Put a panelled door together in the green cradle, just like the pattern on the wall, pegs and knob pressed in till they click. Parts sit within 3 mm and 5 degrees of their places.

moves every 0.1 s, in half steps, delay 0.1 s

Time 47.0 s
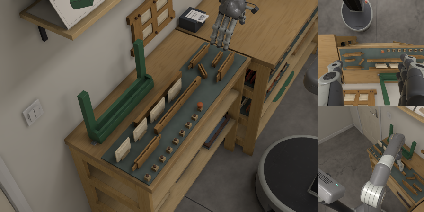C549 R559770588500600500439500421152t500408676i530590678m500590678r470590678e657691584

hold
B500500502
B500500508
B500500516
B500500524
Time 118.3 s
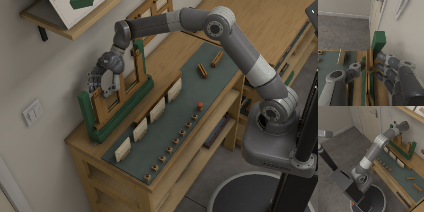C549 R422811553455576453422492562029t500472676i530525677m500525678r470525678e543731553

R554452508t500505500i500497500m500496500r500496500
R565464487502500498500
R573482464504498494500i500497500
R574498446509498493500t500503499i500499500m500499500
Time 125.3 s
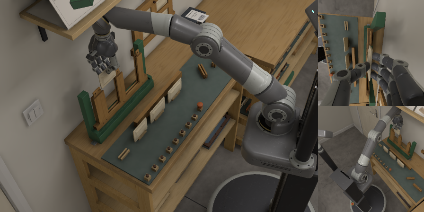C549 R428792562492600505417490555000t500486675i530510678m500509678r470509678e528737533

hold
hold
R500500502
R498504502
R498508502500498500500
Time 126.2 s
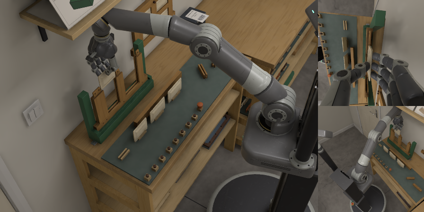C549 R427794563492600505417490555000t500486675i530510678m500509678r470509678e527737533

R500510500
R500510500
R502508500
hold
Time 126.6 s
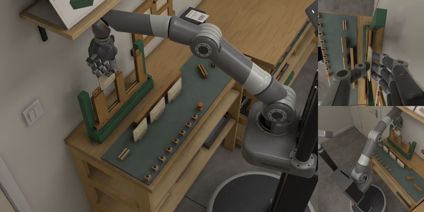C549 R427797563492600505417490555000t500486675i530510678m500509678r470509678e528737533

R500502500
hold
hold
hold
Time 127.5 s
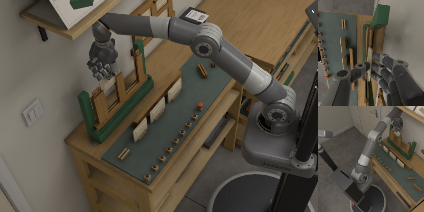C549 R427804563492600505417490555000t500486675i530510678m500509678r470509678e528736534

R500560500
R502560500
R502560500e499504512
R500560500
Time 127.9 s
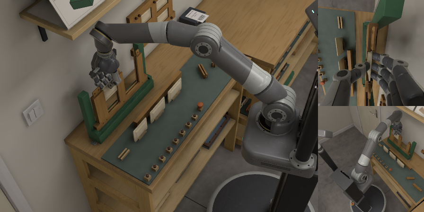C549 R427817562492600505417490555000t500486675i530510678m500509678r470509678e528737535

R500560502
R500558498
R500550498
R500536500
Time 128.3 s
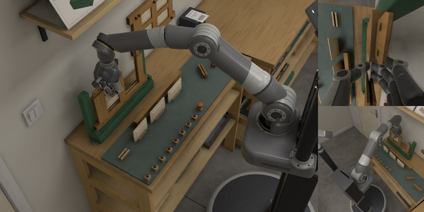C549 R427830562492600505417490555000t500486675i530510678m500509678r470509678e526740536

R502524500
R500514500
R500508500t500516492i500492496m500491496r500491496
Rt500506498i500497499m500497499r500497499
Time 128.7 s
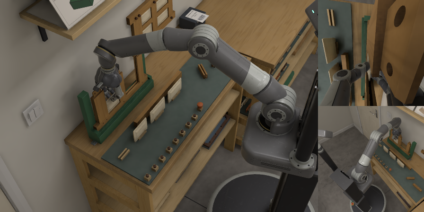C549 R427835562492600505417490555000t500486675i530510678m500509678r470509678e525740536

Rt500499500i500501500m500501500r500501500
Rt500498500i500502500m500502500r500502500
Rt500497500i500503500m500503500r500503500
Rt500496500i500504500m500504500r500504500
Rt500491500i500508500m500509500r500510500
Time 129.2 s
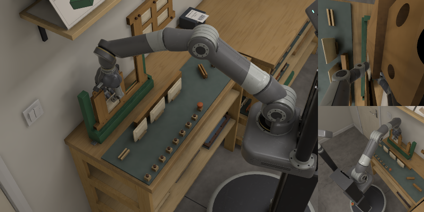C549 R427835562492600505417490555005t500483676i530513678m500512678r470511678e525740536

hold
Rt500496500r500506500
hold
Rt500501500
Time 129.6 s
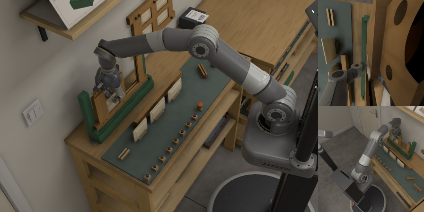C549 R427835562492600505417490555021t500476676i530520678m500520678r470520678e525740536

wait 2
R500494500
R500484500
R500466500
R500448500
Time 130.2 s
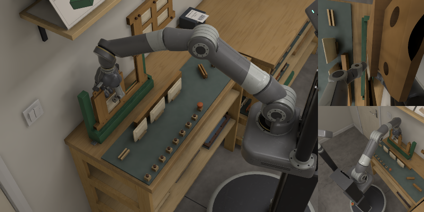C549 R427833562492600505417490555020t500477676i530520678m500520678r470520678e526739536

R500428500
R502414500
R510408497
R519412493
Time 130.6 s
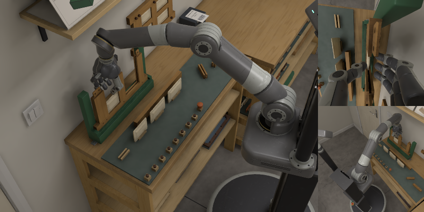C549 R427816562491599505417490555020t500477676i530520678m500520678r470520678e529735534

R537424487
R556442482
R576464482
R585486485
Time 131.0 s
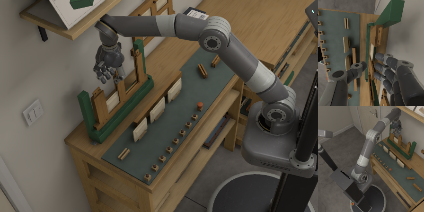C549 R437801559491599505417489555020t500477676i530520678m500520678r470520678e541724531

R591512491
R591532497
R586546505
R579556510
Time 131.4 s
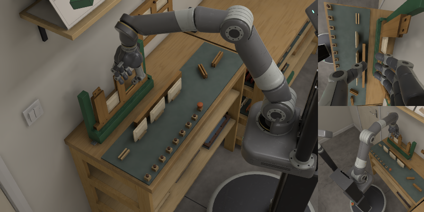C549 R457805558491599505417489555020t500477676i530520678m500520678r470520678e557714528

R571568514
R563574515
R555580518500502498500
R545582520
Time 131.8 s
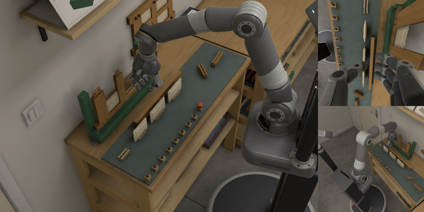C549 R472821561491599505417490555020t500477676i530520678m500520678r470520678e563711528

R531582516
R521578514
R511564509
R504548504
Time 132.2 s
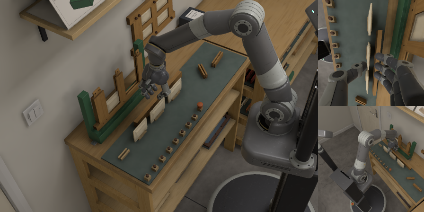C549 R478838565492600505417491555020t500477676i530520678m500520678r470520678e558714531

R502530502
R500518500
hold
hold
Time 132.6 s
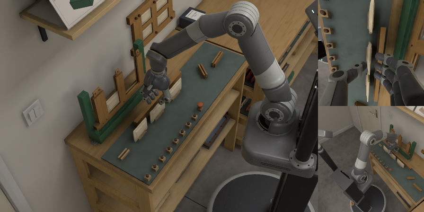C549 R478845565492600505417490555020t500477676i530520678m500520678r470520678e556715532

hold
hold
R500506502
R500514502
R502524502
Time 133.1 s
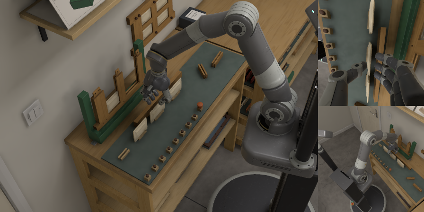C549 R478845565492600505417490555020t500477676i530520678m500520678r470520678e555715533

R502530500500500502500
R500530500
R500526500
R500518500
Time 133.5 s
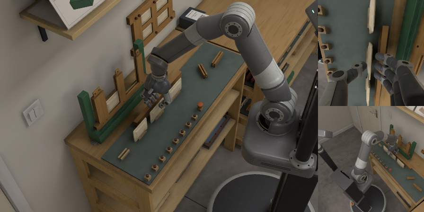C549 R478852565491599505417490555020t500477676i530520678m500520678r470520678e552717534

R502508500
R500502500
R500500500
Rt500504500i500496500m500495500r500495500
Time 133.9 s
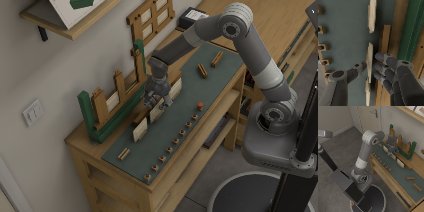C549 R478853565491599505417490555020t500477676i530520678m500520678r470520678e552718535

Rt500505500m500494500
Ri500496500r500495500
Rt500505500i500495500m500494500r500494500
Rt500505500m500494500r500495500
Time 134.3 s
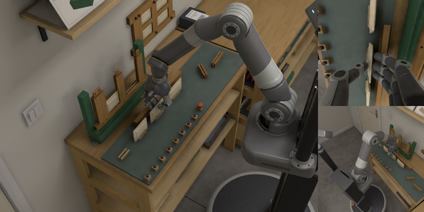C549 R478853565491599505417490555009t500482676i530516678m500514678r470515678e552718535

Rt500505500i500495500m500494500r500494500
Rt500505500i500495500m500494500r500494500
Rt500499500i500495500m500499499
Rt500499500i500495500r500500499
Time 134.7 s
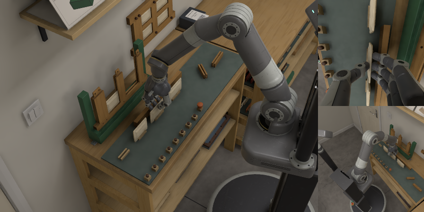C549 R478853565491599505417490555002t500484677i530511678m500510679r470510679e552718534

Rt500510496i500497498m500494497r500495497
Rt500519492i500494497m500489496r500492496
Rt500525488i500491495m500487495r500488495
Rm500487495r500488495
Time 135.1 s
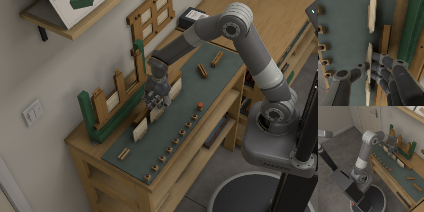C549 R478853565491599505417490555000t500486676i530510678m500509678r470509678e552718535

R500494500
R500486500t500522489
R498470502
R498452504
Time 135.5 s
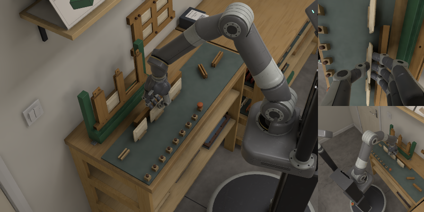C549 R478850566491599505417490555000t500486676i530510678m500509678r470509678e553717534

R493432508
R489418511
R480408519
R476402524
